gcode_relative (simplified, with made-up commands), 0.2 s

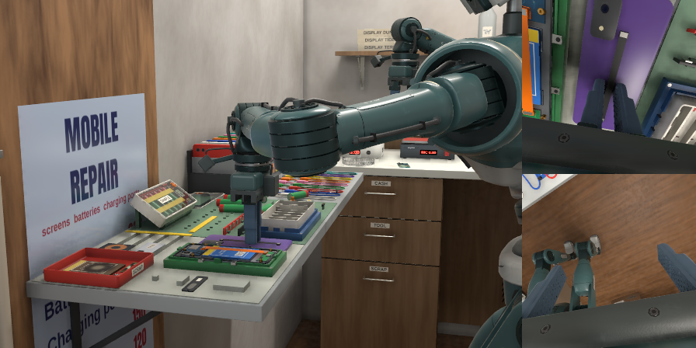R 346 -348 1101, 1 0 -100, 0 -100 0, 110. L 403 290 924, 0 0 -100, 25 -97 0, 13. Base. Camera -188 1239 1230, 51 -84 -17, -86 -52 -1

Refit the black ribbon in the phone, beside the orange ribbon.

T2 G91 G1 X-0.5 Y0.0 Z-2.3
